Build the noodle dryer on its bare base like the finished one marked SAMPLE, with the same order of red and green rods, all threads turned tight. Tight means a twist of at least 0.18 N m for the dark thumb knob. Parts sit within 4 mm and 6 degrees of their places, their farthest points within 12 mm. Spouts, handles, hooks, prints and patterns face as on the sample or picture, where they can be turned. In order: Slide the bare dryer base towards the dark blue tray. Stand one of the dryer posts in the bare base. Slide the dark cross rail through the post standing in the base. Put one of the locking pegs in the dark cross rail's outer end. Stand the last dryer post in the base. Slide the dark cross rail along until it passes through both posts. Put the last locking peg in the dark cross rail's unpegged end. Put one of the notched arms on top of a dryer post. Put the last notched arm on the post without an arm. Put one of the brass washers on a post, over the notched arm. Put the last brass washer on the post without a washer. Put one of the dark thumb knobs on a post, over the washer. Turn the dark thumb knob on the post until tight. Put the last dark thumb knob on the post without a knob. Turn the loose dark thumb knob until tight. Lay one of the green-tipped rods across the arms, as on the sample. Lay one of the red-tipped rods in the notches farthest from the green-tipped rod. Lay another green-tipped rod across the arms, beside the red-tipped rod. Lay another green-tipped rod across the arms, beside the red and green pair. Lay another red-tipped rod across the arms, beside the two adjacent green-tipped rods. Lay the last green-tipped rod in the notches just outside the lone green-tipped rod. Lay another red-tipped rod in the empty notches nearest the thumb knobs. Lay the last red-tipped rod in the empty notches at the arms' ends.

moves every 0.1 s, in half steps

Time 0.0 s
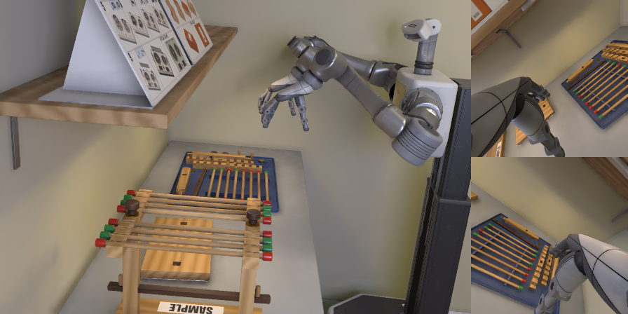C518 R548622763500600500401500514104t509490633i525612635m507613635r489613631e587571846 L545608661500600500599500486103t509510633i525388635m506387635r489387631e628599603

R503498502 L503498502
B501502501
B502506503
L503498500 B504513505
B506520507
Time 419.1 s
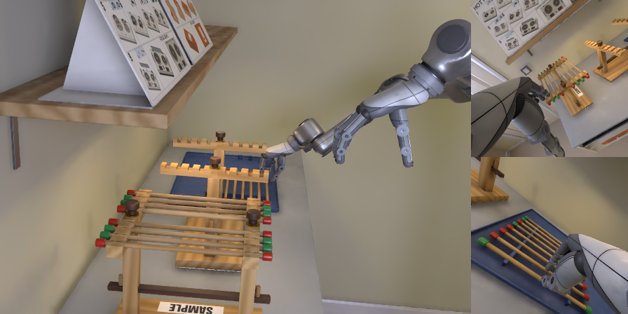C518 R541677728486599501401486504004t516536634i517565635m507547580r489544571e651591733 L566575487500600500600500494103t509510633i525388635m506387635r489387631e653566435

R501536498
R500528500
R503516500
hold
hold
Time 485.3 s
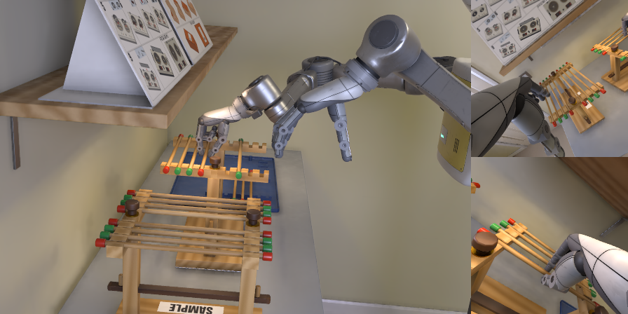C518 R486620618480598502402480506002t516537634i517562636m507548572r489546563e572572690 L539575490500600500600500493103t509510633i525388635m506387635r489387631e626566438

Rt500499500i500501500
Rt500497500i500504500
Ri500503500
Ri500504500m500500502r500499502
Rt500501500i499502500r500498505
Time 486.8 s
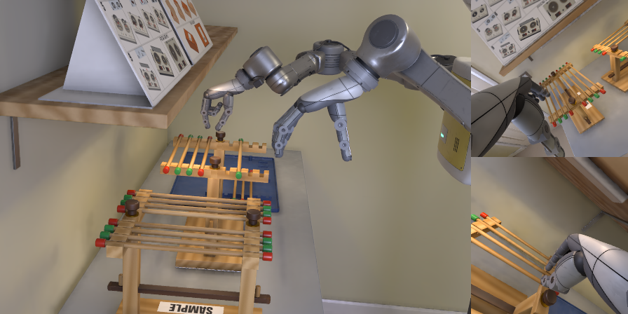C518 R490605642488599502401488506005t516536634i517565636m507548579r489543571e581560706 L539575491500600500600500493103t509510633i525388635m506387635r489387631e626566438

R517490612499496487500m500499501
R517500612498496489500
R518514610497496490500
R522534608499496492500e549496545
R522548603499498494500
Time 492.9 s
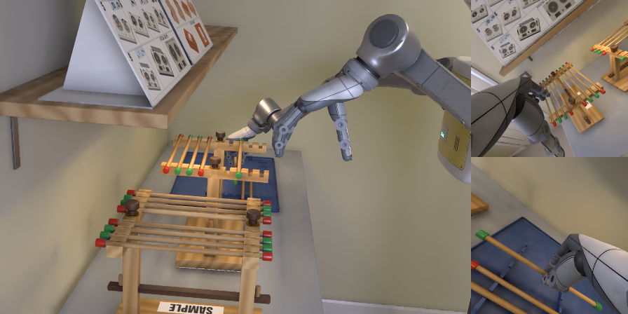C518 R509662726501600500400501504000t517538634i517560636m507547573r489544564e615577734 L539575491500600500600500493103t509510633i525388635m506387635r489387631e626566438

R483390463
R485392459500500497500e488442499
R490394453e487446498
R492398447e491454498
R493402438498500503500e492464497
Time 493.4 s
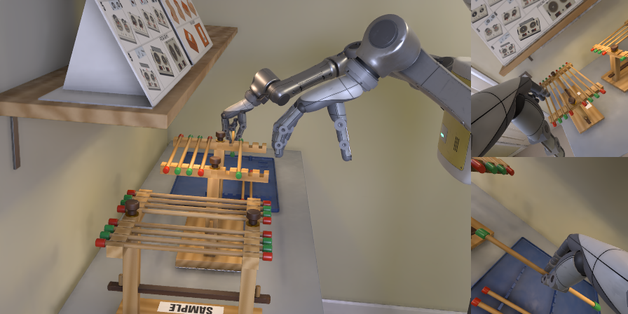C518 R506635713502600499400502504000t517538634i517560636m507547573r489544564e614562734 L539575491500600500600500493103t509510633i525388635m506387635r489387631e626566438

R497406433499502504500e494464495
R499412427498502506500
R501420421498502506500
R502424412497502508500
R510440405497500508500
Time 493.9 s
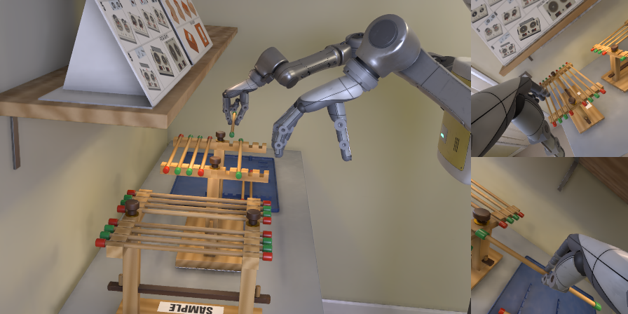C518 R505614692496600498400496506000t517538634i517560636m507547573r489544564e613555733 L539575491500600500600500493103t509510633i525388635m506387635r489387631e626566438

R512454399497500508500
R514468393497500508500
R516482390497500508500e459508475
R520494388497500508500
R522500389498500509500
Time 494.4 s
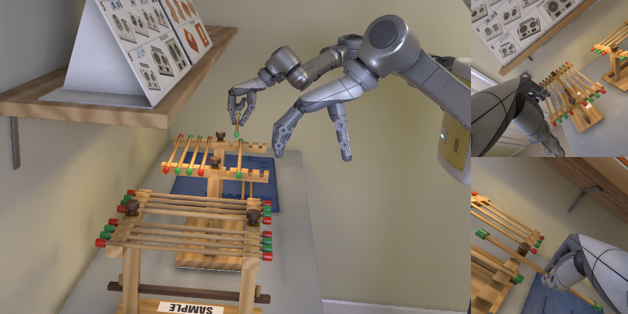C518 R509609664488599496401489507000t517538634i517560636m507547573r489544564e605556729 L539575491500600500600500493103t509510633i525388635m506387635r489387631e626566438

R523502388500500507500
R524504389501500506500
R524506389501500506500t501507498i501494498m500501499r500501499e435522447
R524508389502500507500e432518438
R525506392505498506500
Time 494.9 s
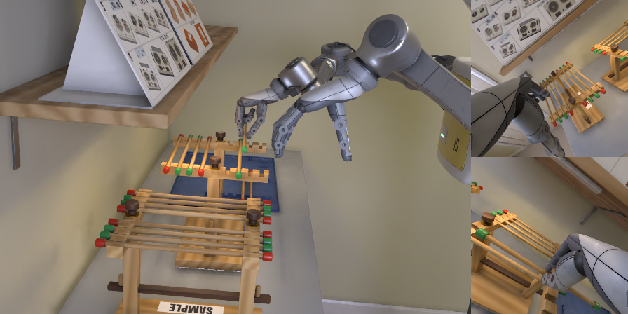C518 R514610634482598498402482507000t517538634i517560636m507548572r489545563e590563716 L539575491500600500600500493103t509510633i525388635m506387635r489387631e626566438

R524508399505498504500
R522508412505498504500
R516514437
R512520464500500503500
R507516488
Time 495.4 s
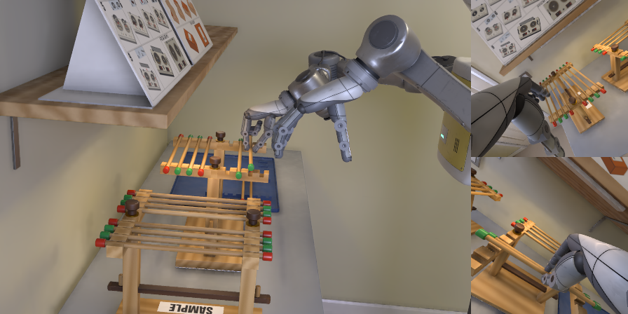C518 R517614616479598501402479506000t517538634i517560636m507548572r489545563e578569702 L539575490500600500600500493103t509510633i525388635m506387635r489387631e626566438

hold
hold
hold
hold
hold
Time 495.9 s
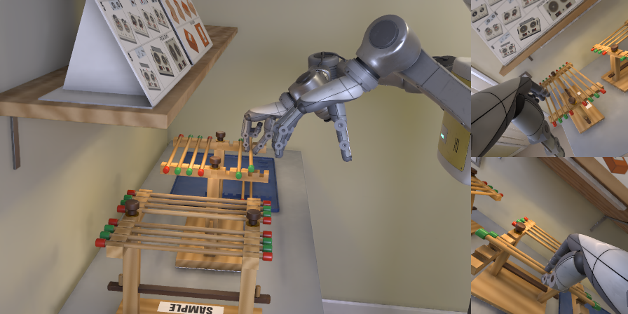C518 R517614616479598501402479505000t517538634i517560636m507548572r489545563e578569701 L539575490500600500600500493103t509510633i525388635m506387635r489387631e626566438

hold
hold
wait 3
R504498505
hold
hold
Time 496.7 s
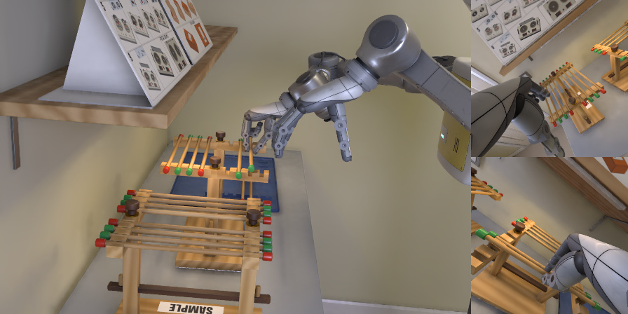C518 R518614617479598501402479505000t517538634i517560636m507548572r489545563e578569702 L539575490500600500600500493103t509510633i525388635m506387635r489387631e626566438

hold
R501504498502502501500
R502508494
R504512495
R503514500
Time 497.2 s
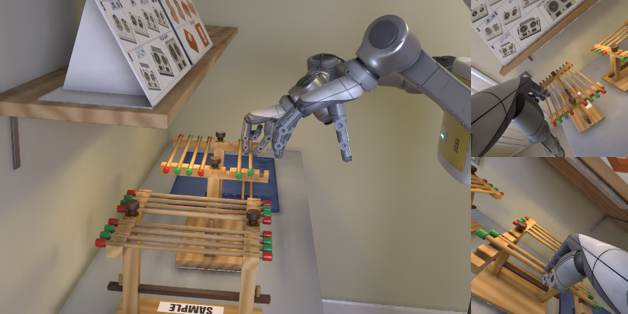C518 R517617616479598502402479506000t517538634i517560636m507548572r489545563e577571700 L539575490500600500600500493103t509510633i525388635m506387635r489387631e626566438

R503514502e500506497
R504512505e500504497
R502508507e500504497
R504506508e502504501
R502502507
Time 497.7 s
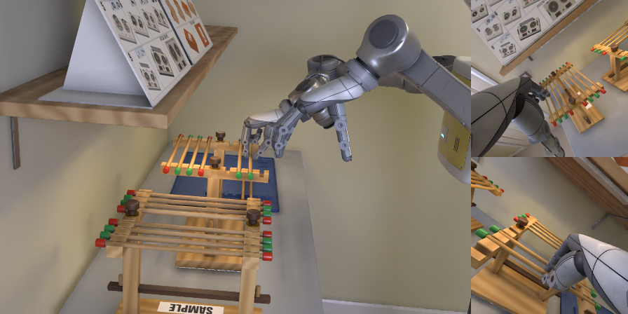C518 R518619617479598502402479506000t517538634i517560636m507548572r489545563e578572701 L539575490500600500600500493103t509510633i525388635m506387635r489387631e626566438

hold
hold
Rt502505499i501496499
Rt500502500i500499500
Rt500499500i500501500
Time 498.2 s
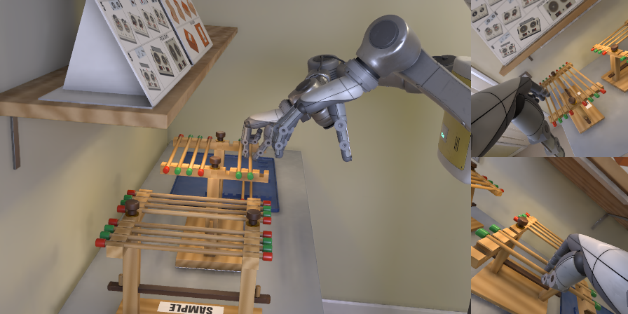C518 R518619617479598502402479506000t516538635i517561636m507548572r489545563e578572701 L539575490500600500600500493103t509510633i525388635m506387635r489387631e626566438

hold
Rt500499500
Rt500499500i500501500
R503498502t499497500i499503500
Rt499496500i499504500
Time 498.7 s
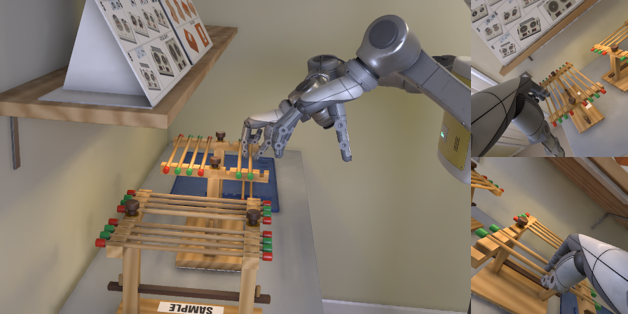C518 R518620617479598502402479506004t516535634i517563636m507548572r489545563e578572701 L539575490500600500600500493103t509510633i525388635m506387635r489387631e626566438

Rt500498500m500500501r500500501
Ri500503500m500498504r500499504
R503496502t500502500m500499505r500499505
R504490501m499500505r500499505
R506480502m499500502r500499504
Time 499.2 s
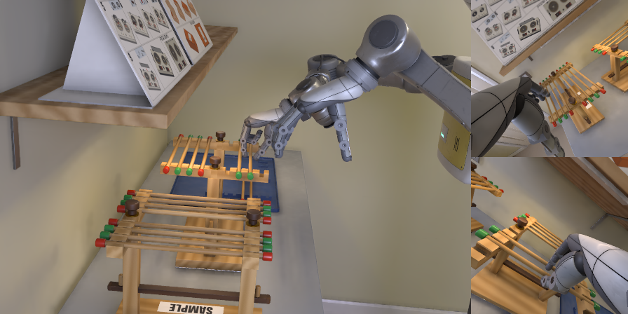C518 R518619617479598502402479506006t516535635i517566636m507547577r489544568e578572701 L539575490500600500600500493103t509510633i525388635m506387635r489387631e626566438

R506468505500502500500i500499500m500500502
R505458511501502498500m500500502
R497454538499502492500m500500502
R492458568498504486500e530456544 Le494500501
R495472595495506484500m500500501e546458563
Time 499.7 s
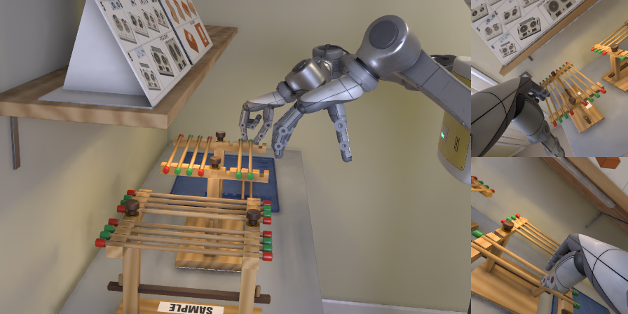C518 R517609624484599502402484508005t516535635i517565636m507547580r489543571e581564706 L539575490500600500600500493103t509510633i525388635m506387635r489387631e626566438

R498488608496504482500
R503502611497502483500
R507514609499500484500
R508522608499498484500
R508526608499496484500e561488549
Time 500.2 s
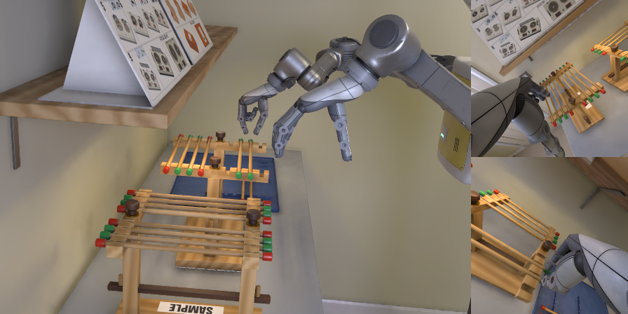C518 R518611652500600499400500510005t516535635i517565636m507547580r489543571e597559723 L539575491500600500600500493103t509510633i525388635m506387635r489387631e626566438

R506532606498496489500e560486544
R506538604497496490500
R504546602496494492500
R502548598495492494500
R501558593495492496500
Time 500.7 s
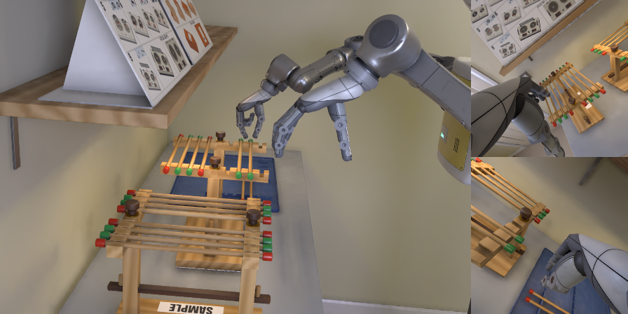C518 R519623681509599496400509503005t516535635i517565636m507547580r489543571e612558733 L539575491500600500600500493103t509510633i525388635m506387635r489387631e626566438

R501564587496494499500
R501572583
R504574580498498503500
R504578575501500506500
R504578572e509532504
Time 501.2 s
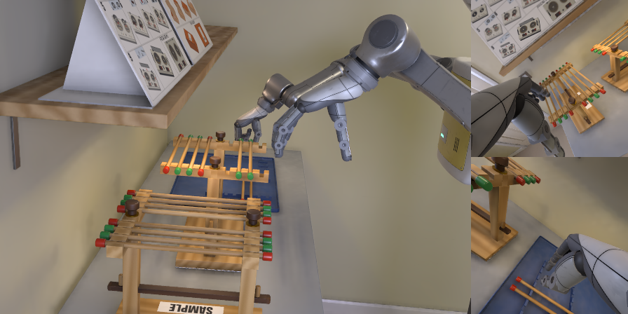C518 R519643702508600494400508501005t516535635i517565636m507547580r489543571e620564737 L539575491500600500600500493103t509510633i525388635m506387635r489387631e626566438

R502580571504502505500e504534501
R504582570505502506500e507540500
R505584568505502506500e504546498
R505584568504502508500e501550496
R504578562504504508500
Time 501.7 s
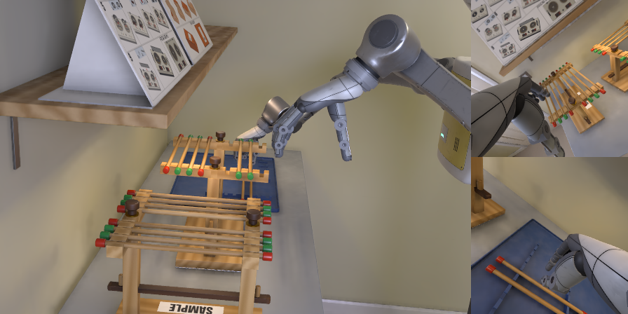C518 R519665721503600497400503502005t516535635i517565636m507547580r489543571e622574737 L539575491500600500600500493103t509510633i525388635m506387635r489387631e626566438

R504570555505504506500
R504556542504502505500
R502540531504502505500
R503522517
hold
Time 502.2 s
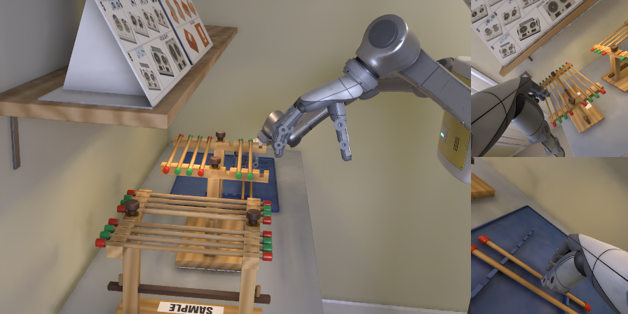C518 R519677730500600500400500504005t516535635i517565636m507547580r489543571e622583736 L539575491500600500600500493103t509510633i525388635m506387635r489387631e626566438

hold
hold
hold
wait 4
R501496496
hold
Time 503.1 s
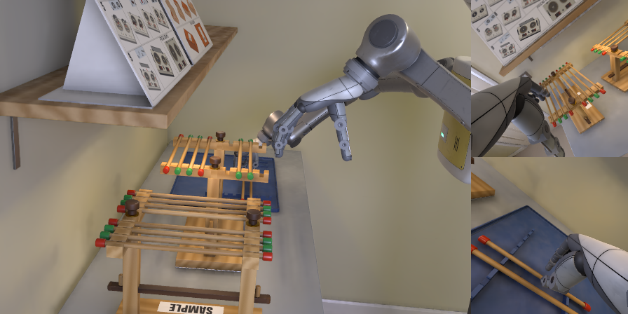C518 R519676729500600500400500504005t516535635i517565636m507547580r489543571e622583736 L539575491500600500600500493103t509510633i525388635m506387635r489387631e626566438

hold
hold
R501514496
R499530494
R501536496
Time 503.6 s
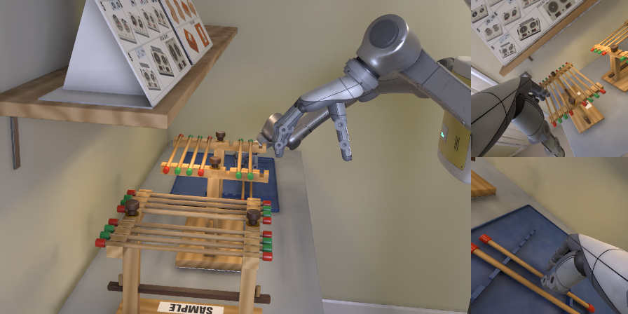C518 R519680729500600500400500504005t516535635i517565636m507547580r489543571e621586735 L539575491500600500600500493103t509510633i525388635m506387635r489387631e626566438

R501526498500500500500
R501514498
R503504500
hold
hold
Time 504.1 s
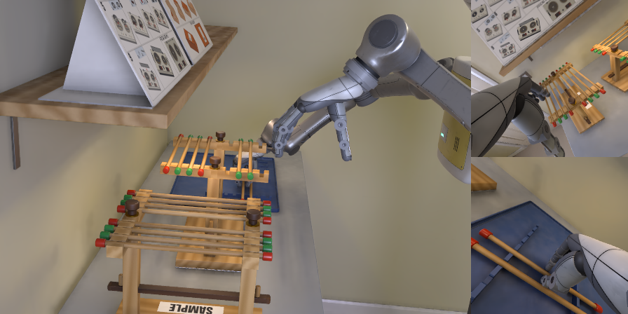C518 R519684728500600500400500504005t516535635i517565636m507547580r489543571e621589734 L539575491500600500600500493103t509510633i525388635m506387635r489387631e626566438

Rt500502500i500496500
Rt501506500i501493500
Ri501493500
Rt501505500i501493499
Rt501504498i501493497m500500499
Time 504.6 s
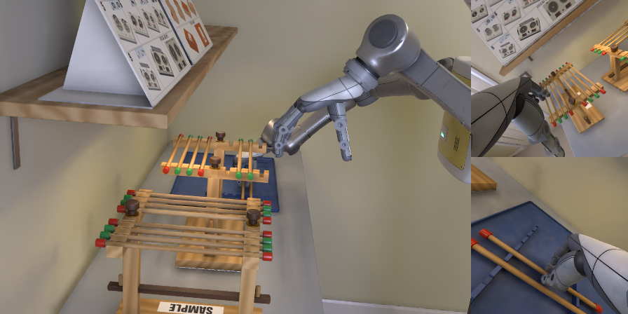C518 R519684728500600500400500504000t516538635i518561637m507547580r489543571e621589734 L539575491500600500600500493103t509510633i525388635m506387635r489387631e626566438

Rt501507498i501492497m500500497r500500497
Rm500500496
Rt501506498r500500497
Rm500500497r500500497
Rm500500497r500500497
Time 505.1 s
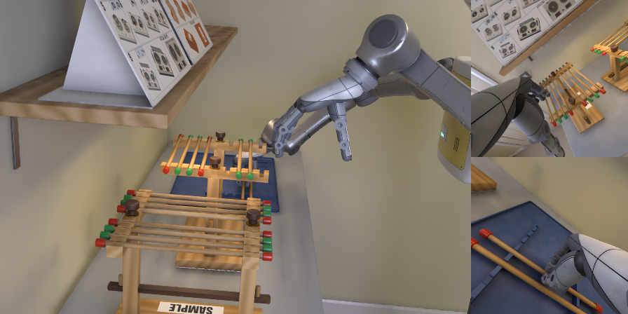C518 R519684728500600500400500504000t517539634i517560636m507547576r489544567e621589734 L539575491500600500600500493103t509510633i525388635m506387635r489387631e626566438

hold
R503494500m500500497r500501498
R503478500
R502456497
R500432490497500498500
